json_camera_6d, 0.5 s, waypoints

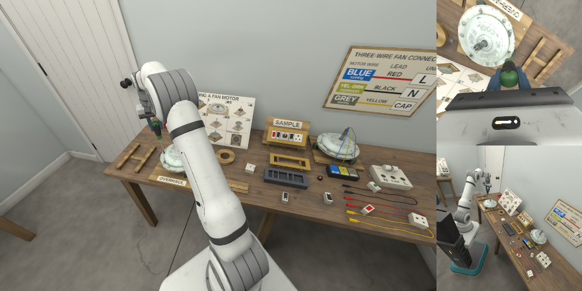R -292 -86 811, -1 73 68, -94 23 -26, 31. Base. Head -35 43. Camera 706, 0 -74 -68
{"arm": {"position": [-0.292, -0.086, 0.811], "rotation": [0.352, 0.643, -0.680, -0.936, 0.234, -0.263], "gripper": 0.031}, "base": [0.000, 0.000, 0.000], "head": [-0.607, 0.744]}

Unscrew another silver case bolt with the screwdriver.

{"arm": {"position": [-0.291, -0.091, 0.807], "rotation": [-0.071, 0.681, -0.729, -0.997, -0.053, 0.048], "gripper": 0.022}, "base": [0.000, 0.000, 0.000], "head": [-0.607, 0.744]}
